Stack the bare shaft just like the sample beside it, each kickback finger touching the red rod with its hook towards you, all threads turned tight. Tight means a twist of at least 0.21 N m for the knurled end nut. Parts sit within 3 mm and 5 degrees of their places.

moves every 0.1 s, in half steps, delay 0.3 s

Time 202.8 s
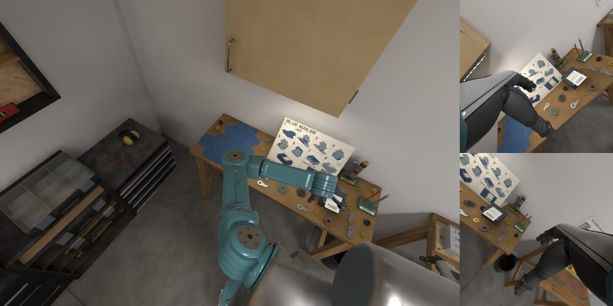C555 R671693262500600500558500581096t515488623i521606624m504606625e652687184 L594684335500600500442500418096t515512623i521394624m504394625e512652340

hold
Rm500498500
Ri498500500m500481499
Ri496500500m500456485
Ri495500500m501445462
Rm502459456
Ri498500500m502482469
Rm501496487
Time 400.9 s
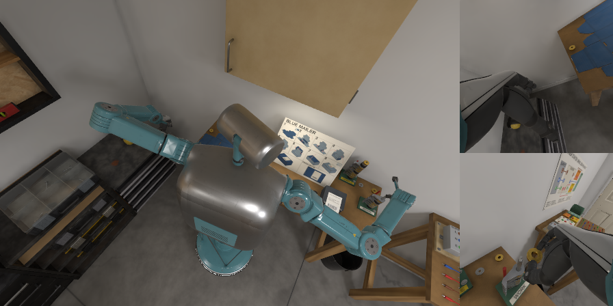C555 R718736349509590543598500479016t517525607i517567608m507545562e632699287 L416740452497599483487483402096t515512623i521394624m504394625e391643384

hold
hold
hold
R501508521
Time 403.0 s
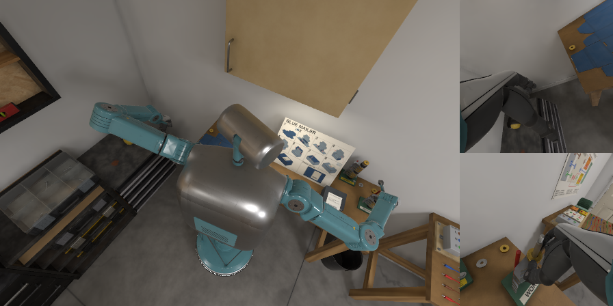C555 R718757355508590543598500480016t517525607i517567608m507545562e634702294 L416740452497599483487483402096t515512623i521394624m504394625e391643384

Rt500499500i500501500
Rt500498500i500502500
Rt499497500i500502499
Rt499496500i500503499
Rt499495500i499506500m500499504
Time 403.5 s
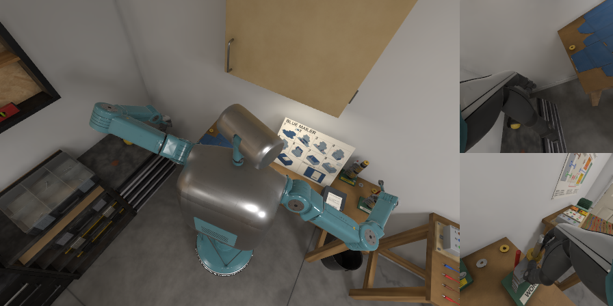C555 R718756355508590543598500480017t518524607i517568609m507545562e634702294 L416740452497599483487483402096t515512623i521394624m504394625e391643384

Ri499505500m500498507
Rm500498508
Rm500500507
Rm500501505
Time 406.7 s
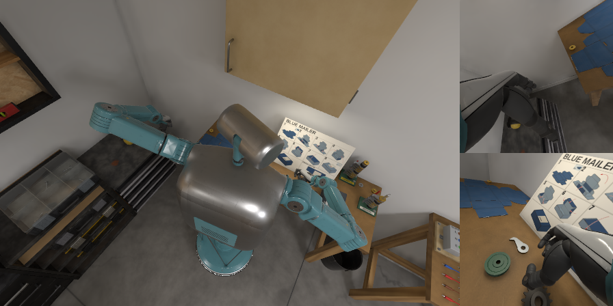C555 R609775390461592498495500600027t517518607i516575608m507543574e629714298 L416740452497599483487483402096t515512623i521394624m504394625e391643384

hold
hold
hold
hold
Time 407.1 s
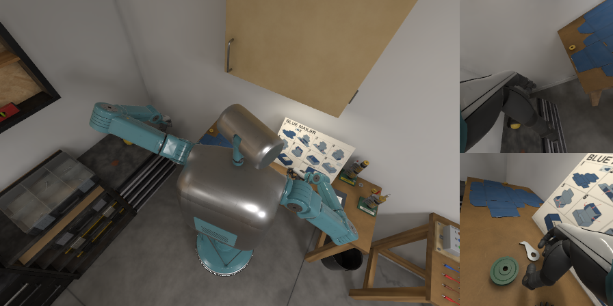C555 R602778393462592493483500599027t517518607i516575608m507543574e628719303 L416740452497599483487483402096t515512623i521394624m504394625e391643384

hold
R496516515
R492530529
R489536532
R493536525
R496534515
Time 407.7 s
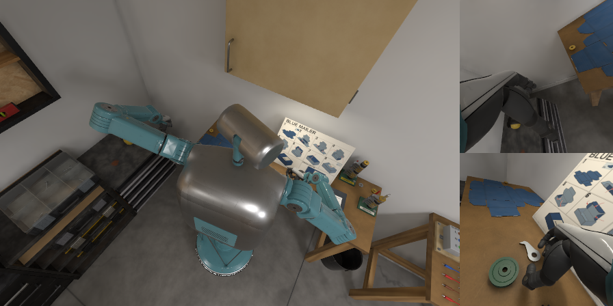C555 R602781395461592493483500599027t517518607i516575608m507543574e627720304 L416740452497599483487483402096t515512623i521394624m504394625e391643384

R499528504
hold
R500506497
hold
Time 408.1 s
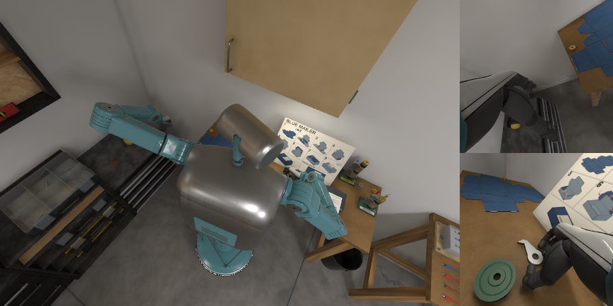C555 R600788400461592493483500598027t517518607i516575608m507543574e623727310 L416740452497599483487483402096t515512623i521394624m504394625e391643384

Rt499500500
Rt499503500i500497500
Rt500505500i501495500
R501504498
Ri501495500
Ri500495500
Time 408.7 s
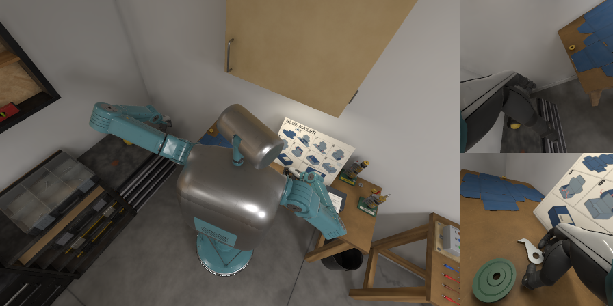C555 R600788400462592493483500599025t517519606i516574607m507543574e623727310 L416740452497599483487483402096t515512623i521394624m504394625e391643384

Rt499502500i500495500
Rt499500500i500499500
Rt499505499i501495498m500500498
Rt500510497i502491495m500500497
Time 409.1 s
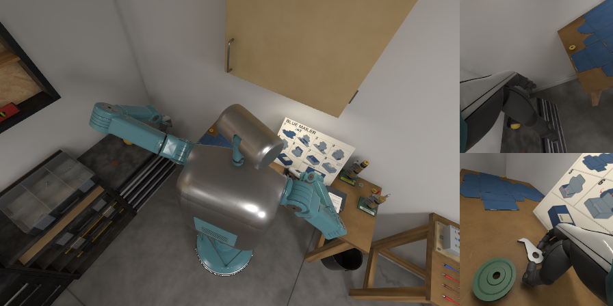C555 R600789400462592493483500599019t518522606i517568608m507543574e623727310 L416740452497599483487483402096t515512623i521394624m504394625e391643384

Rt500511497i502489495m500500497
Rt500513496i502487495m500500497
Rm500500497
Rm500500497
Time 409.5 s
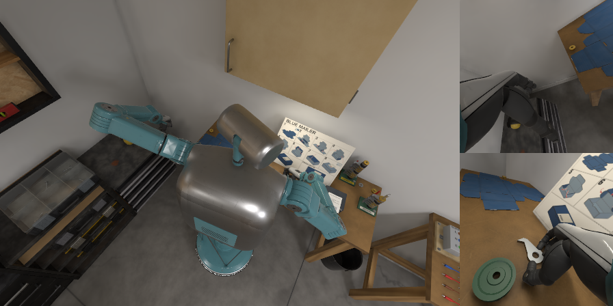C555 R600789400462592493483500599018t518523606i518567607m507543572e623727310 L416740452497599483487483402096t515512623i521394624m504394625e391643384

Rm500500497
hold
Ri503486494m500500497
hold
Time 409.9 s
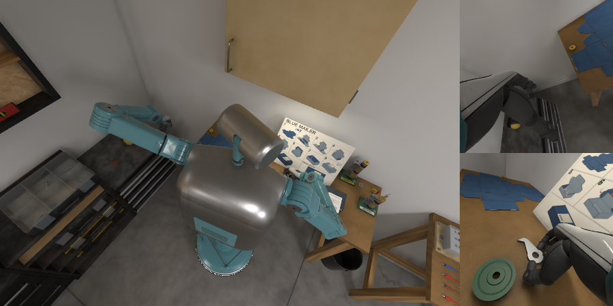C555 R600788400462592493483500599017t518524607i517567608m507544568e623727311 L416740452497599483487483402096t515512623i521394624m504394625e391643384

Rm500500497
hold
hold
R503474497m500501499
R508440494
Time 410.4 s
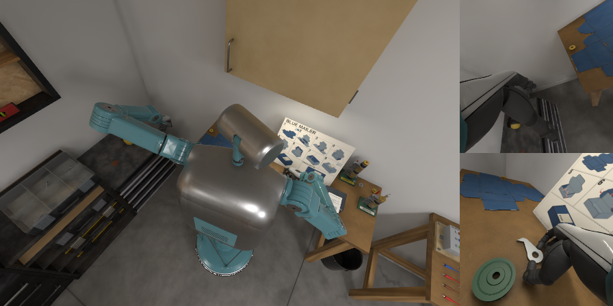C555 R600789400462592493483500599017t518524607i518568608m507544565e623727311 L416740452497599483487483402096t515512623i521394624m504394625e391643384

R522408489t500511495i501487494m500501499
R537392483t500509496i501488495
R553390476t501511496i502487494
R562394471t501512495i503486493
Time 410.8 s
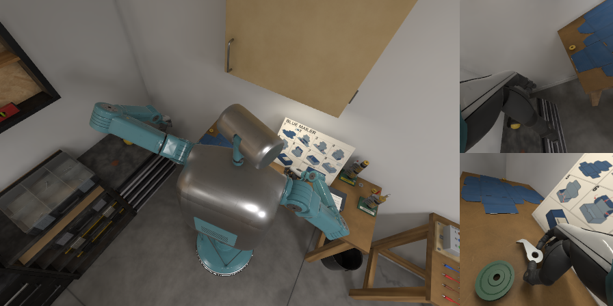C555 R601783399462592493483500599017t517524607i518567608m507544563e625724309 L416740452497599483487483402096t515512623i521394624m504394625e391643384

R572404469i502486493
R578416468
R571440473
R555466480
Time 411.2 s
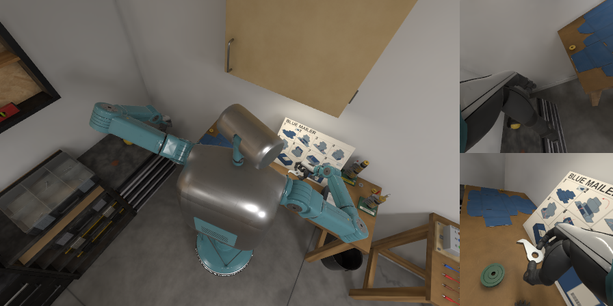C555 R612759394462592494483500599018t517524607i518567608m507545562e634708303 L416740452497599483487483402096t515512623i521394624m504394625e391643384

R532486490
hold
hold
R500500500
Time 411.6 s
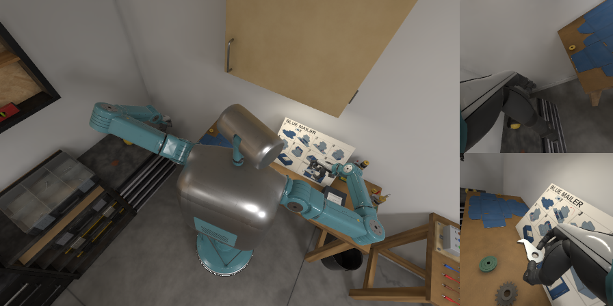C555 R626746389461592494483500599018t518524607i517567608m507545562e638696299 L416740452497599483487483402096t515512623i521394624m504394625e391643384

B499499500
B498495502
R501500498 B496488506
B493479511
B489470515
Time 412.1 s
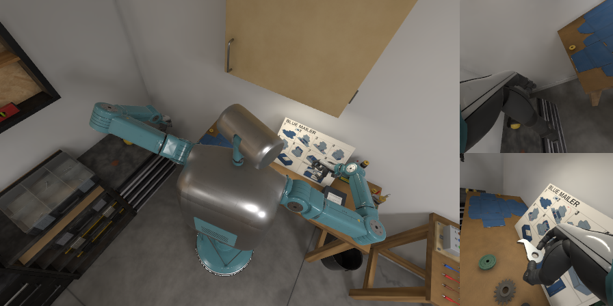C555 R628745388461592493483500599018t518524607i517567608m507545562e638696298 L416740452497599483487483402096t515512623i521394624m504394625e391643384

B486462519
B485455523
B483450525
B481445527
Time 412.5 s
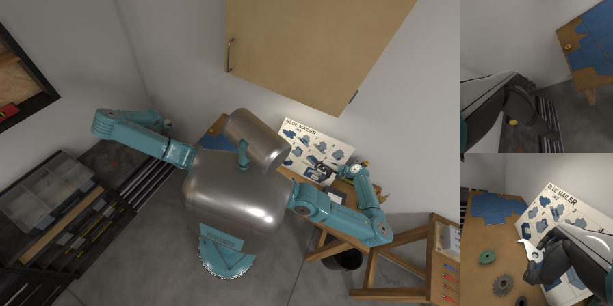C555 R633745386462592492480500598018t518524607i517567608m507545562e646696296 L419740443498598483490483402096t515512623i521394624m504394625e397643374

B480441530
B480438531
B479437532
B479437532
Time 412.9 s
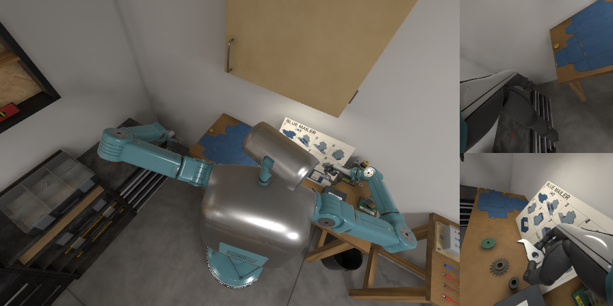C555 R647745380463592489472500596018t518524607i517567608m507545562e667696292 L429740420499599483498483402096t515512623i521394624m504394625e412643350

B479439531
B480441529
B482445528
B483450526
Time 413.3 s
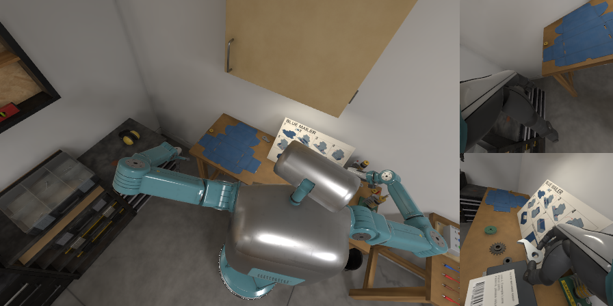C555 R665746374464592485463500593018t518524607i517567608m507545562e693696288 L444740392501599483508483402096t515512623i521394624m504394625e434643321

B485456522
B487462519
B489469515
B492478511
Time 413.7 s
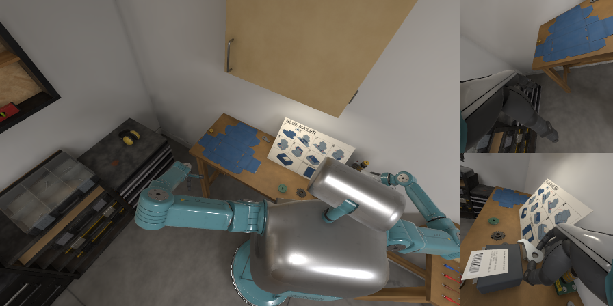C555 R681746370465592482455500589018t518524607i517567608m507545562e717696288 L459739369502599483516483403096t515512623i521394624m504394625e456643297

B495487507
hold
hold
hold
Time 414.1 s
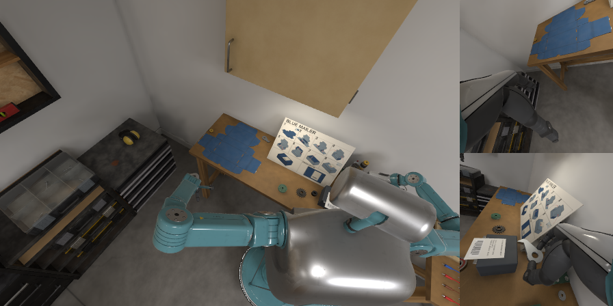C555 R691746368466592481450500587018t518524607i517567608m507545562e730696288 L469739356503599483521483404096t515512623i521394624m504394625e469643284

hold
hold
hold
hold
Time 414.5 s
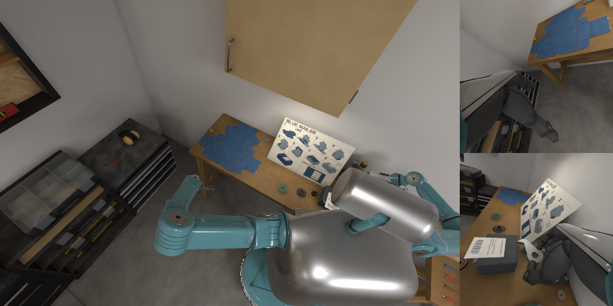C555 R690745369466592480450500587018t518524607i517567608m507545562e731696288 L469740356503599483521483404096t515512623i521394624m504394625e470643283

R522486494498506501500
R548470488499514503500
R574460484499522505500
R592458483497526507500
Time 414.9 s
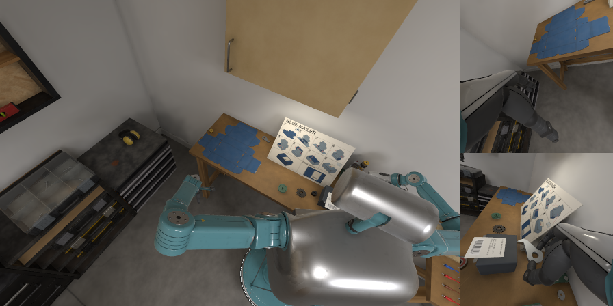C555 R691745369466592480450500587018t518524607i517567608m507545562e731696288 L470740355503599483522483404096t515512623i521394624m504394625e470643283

R602468479496528505500
R599482474498526504500
R577494473498520504500
R551502477499514503500
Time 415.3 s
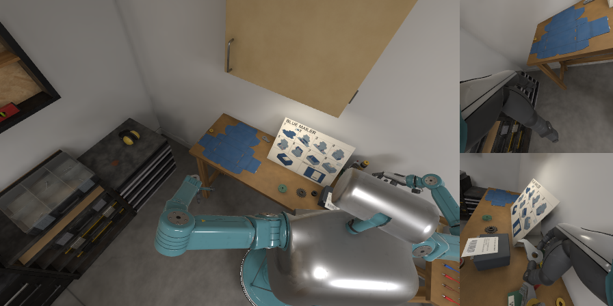C555 R705738366460591485463499593018t518524607i517567608m507545562e731696280 L470740355503599483521483404096t515512623i521394624m504394625e470643283

R527504486498508501500
R513504495
R505502497
R502502499500500500500
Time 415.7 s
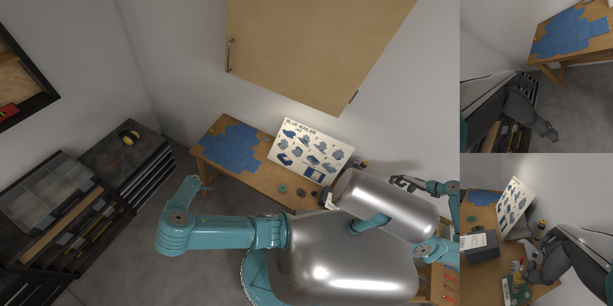C555 R722736360456589491478499598018t518524607i517567608m507545562e728701275 L470740355503599483522483404096t515512623i521394624m504394625e470643283

hold
R500500500
hold
hold
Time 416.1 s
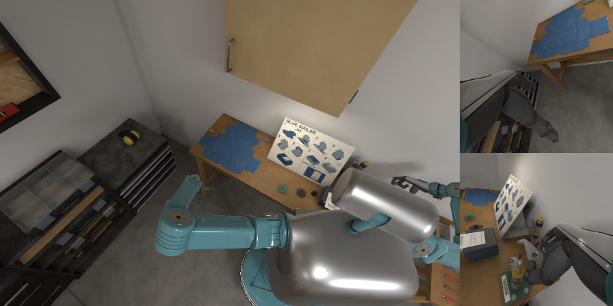C555 R724736359456589491480500598018t518524607i517567608m507545562e728701274 L470740355503599483522483404096t515512623i521394624m504394625e470643283

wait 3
R498500501
hold
hold
R500498500
hold
R490504492
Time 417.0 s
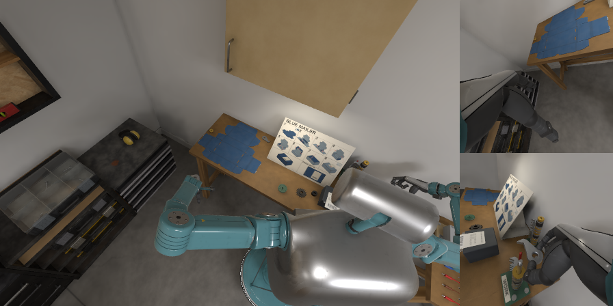C555 R723736360455589491480500598018t518524607i517567608m507545562e728701274 L470740355503599483522483404096t515512623i521394624m504394625e470643283

R472510480
R468518477
R479526484
R491530493
R497528499
